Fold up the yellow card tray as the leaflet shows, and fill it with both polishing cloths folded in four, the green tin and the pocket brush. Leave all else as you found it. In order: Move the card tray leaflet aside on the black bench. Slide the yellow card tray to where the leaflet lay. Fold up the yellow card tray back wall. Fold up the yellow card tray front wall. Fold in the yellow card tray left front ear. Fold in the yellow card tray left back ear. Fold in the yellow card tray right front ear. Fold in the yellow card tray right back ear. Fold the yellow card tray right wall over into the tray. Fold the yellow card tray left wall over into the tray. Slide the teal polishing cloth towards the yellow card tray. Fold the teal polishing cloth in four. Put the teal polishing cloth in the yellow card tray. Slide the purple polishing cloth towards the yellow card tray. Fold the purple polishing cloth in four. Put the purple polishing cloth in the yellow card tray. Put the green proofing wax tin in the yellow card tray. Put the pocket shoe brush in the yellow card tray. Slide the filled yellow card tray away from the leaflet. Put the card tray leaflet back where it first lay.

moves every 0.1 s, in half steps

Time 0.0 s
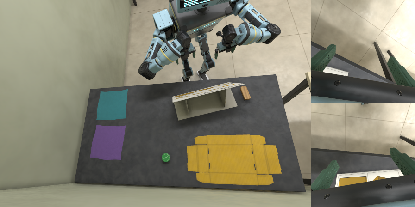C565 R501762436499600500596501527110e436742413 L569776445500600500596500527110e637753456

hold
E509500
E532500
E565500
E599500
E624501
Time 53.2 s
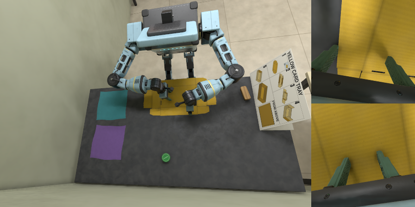C565 R465804388531595498493500400056e373756410 L499802363500600506508494600100e570749389

L500490502
L500490500
L500488500
L500488502
L500490504
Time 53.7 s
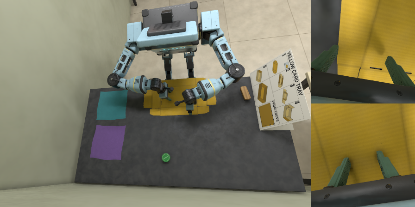C565 R465804388531595498493500400056e373756410 L499799363500600506508494600100e570747389

L500492504
L500492502
L500494502
hold
hold
L502500498
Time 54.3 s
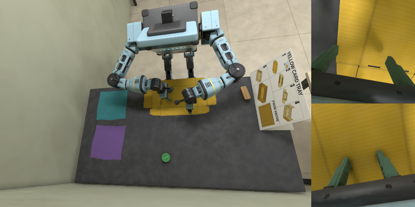C565 R465804388531595498493500400056e373756410 L499797364500600506508494600100e571747389

hold
L500500498
hold
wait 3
R500514498 L504502494500500500492
R500516498 L507504489
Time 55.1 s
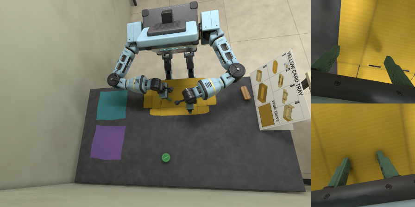C565 R465804388531595498493500400056e373756410 L500797364500600506508494600095e571746389

R500518498 L513508483498500500492
R500520498 L515510481
L517510479498500500492
L515510479
L516510477500498500492
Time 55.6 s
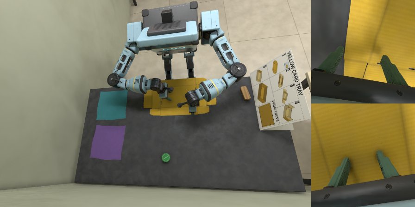C565 R465804388531595498493500400056e373756410 L504799359500600504508496600072e573747390

L517510479498498500500
L515512481498500500494
L511516485
L505518492500500500500
L502516496
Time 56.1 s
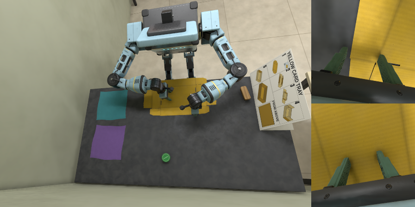C565 R465804388531595498493500400056e373756410 L507803355500600504507496600065e574748390

L500514498
L500512498e502498500
L500508502
L500504504
L500502504
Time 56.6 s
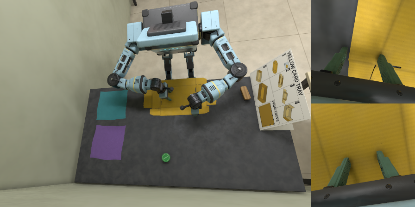C565 R465804388531595498493500400056e373756410 L507805356500600503507497600064e574749390

L500504504
L500506502
L500510500498500500500
L500514500
L500518500
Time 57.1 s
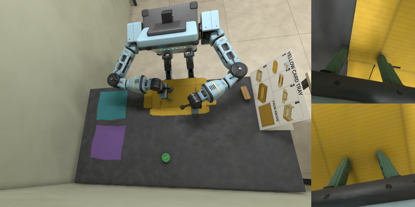C565 R465804388531595498493500400056e373756410 L507805356500600502507498600064e575749391

L500520500
hold
L500518500498500500500
hold
L500518500498500500493
L500518502
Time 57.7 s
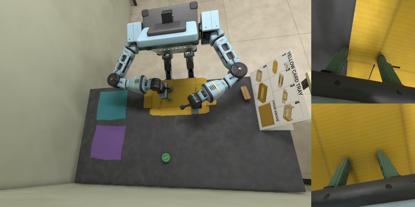C565 R465804388531595498493500400056e373756410 L507805357500600503507497600062e575749391

hold
hold
hold
L500518500498500500506
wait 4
L500518500494500500500
L500516500492500501500
L500516500490500501500
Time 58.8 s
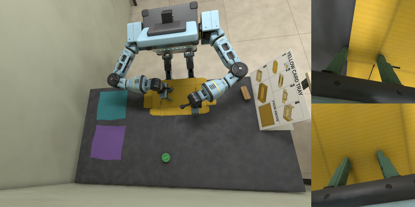C565 R465804388531595498493500400056e373756410 L507804357500600500507500600061e576749391

L500514500486500501500
L500514500484500501500
L500514500482500501500
L500512500482500501500
L500512500482500501500
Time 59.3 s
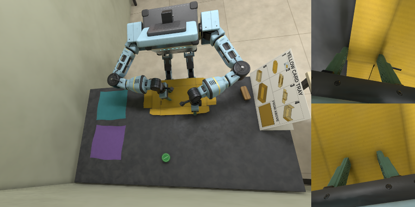C565 R465804388531595498493500400056e373756410 L507803357499599487507513599061e579748392

L500512502480500501500
L500512502480500501500
L500512502482500501500
L500512502484500501500
L500512502488500501500
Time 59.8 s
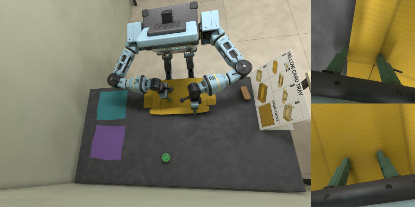C565 R465804388531595498493500400056e373756410 L507802357498596473507528596061e582748393

hold
hold
L500514502492500501500
L500512502486500501500
L500510502480500501500
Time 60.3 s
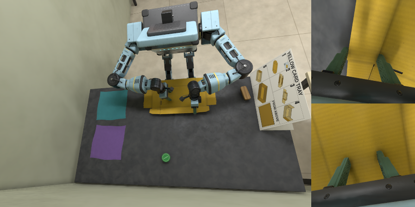C565 R465804388531595498493500400056e373756410 L507801357497594466506534594060e583748394

L500510504476500502500
L500510504474500502500
L500510504472500500500
L502510506472500500500
L502510506472500502500
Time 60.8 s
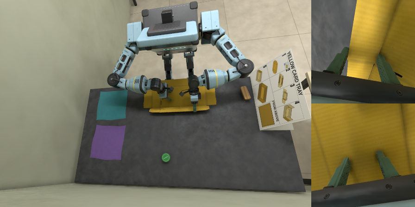C565 R465804388531595498493500400056e373756410 L507799359496583444505556583059e585750395

L502510506472500502500
L502512506472500500500e502514504
L502512506476500500500
L502514504482502499500
L502514502486502499500
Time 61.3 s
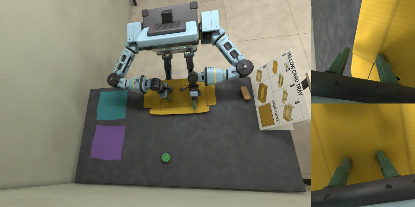C565 R465804388531595498493500400056e373756410 L507798361494568427504573568056e586752397

L502514502490500499500
hold
hold
hold
L502506500502500500514
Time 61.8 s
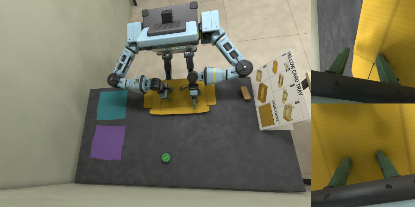C565 R465804388531595498493500400056e373756410 L507797361495565424504576565057e586753397

L502494502504500500500
L500490504516500497500
L498484504528500496500
L496482494534500498500
L495492492536500500500
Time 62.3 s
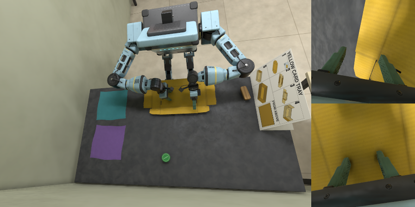C565 R465804388531595498493500400056e373756410 L507793361496578438505562578070e586748396

L495498490536500500500
L495500492536500498500
L495498492536500498500e483480489
L495498492534500500500e481480489
L495498492534500500500e479488489
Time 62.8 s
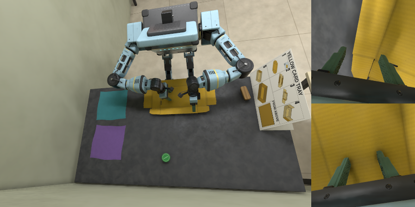C565 R465804388531595498493500400056e373756410 L505793359498594466506534594070e582744393

L497498492536500498500
L495500492536500498500
L496502494536500498500
L498502494536500500500
L498502494534500500500
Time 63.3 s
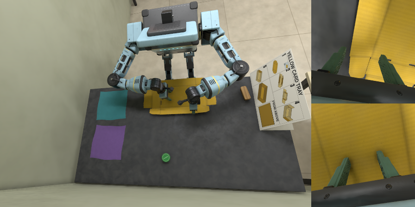C565 R465804388531595498493500400056e373756410 L505792357500600499507501600070e575743390

L500504496534500498500
L498506496536500498500
L498508496536500498500
L500512496534500498500
L500518496532500498500e459500491
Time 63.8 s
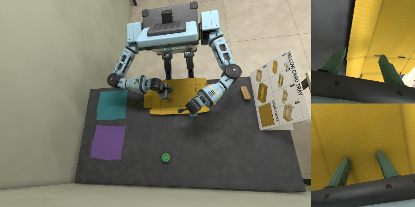C565 R465804388531595498493500400056e373756410 L504794357502595532506468595070e565745387

L500526496530500498500e457496491
L500528496518500499500e474500496
L502526498e490510499
L502518498
L500508498500500500500
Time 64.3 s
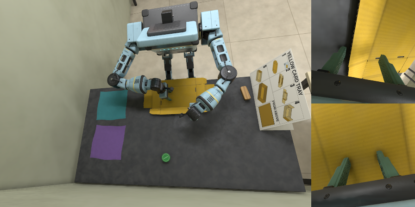C565 R465804388531595498493500400056e373756410 L504799357503591542506458591070e559746386

hold
hold
L500500504
L501500508
L501502510
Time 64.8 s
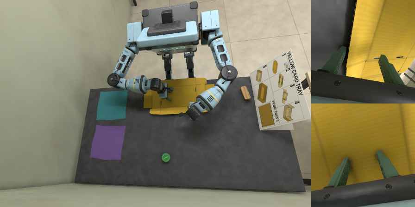C565 R465804388531595498493500400056e373756410 L504799358503591542506458591070e560746386

L501502508
L500498506
L500494504
L500492504
L500488506
